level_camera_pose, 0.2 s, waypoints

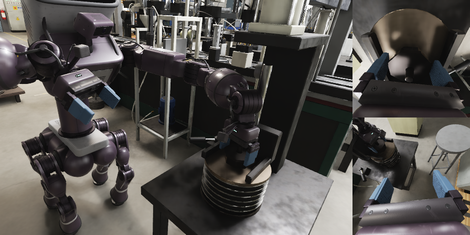R -171 216 486, 77 58 -27, -33 0 -94, 93. L 215 388 580, 1 100 1, -55 0 83, 94. Camera 573, 2 43 90, 100 -6 0
R457554372577558473467500406093 L554597395501600501445500583094

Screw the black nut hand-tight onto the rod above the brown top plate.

L555597394501600501411501546094
